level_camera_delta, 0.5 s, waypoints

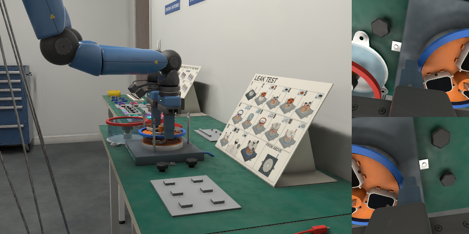R -20 255 1100, 0 100 -2, 29 -2 -96, 0. L -69 255 1268, -1 100 1, 30 1 -96, 0. Base. Camera 342, 0 18 98, 100 -1 0

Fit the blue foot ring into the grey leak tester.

R499541506502499501501 L502540494498500498500 B500500500
